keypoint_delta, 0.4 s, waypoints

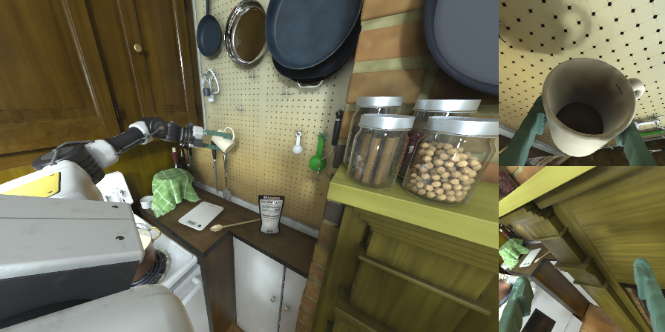R 462 234 -136, -12 31 94, 93 37 0, 124. L -124 202 834, 86 28 43, 47 -77 -43, 76. Camera 643, 0 37 93, 100 0 0

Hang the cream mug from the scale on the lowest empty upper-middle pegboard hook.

R500500500 L515423522490476520518481492
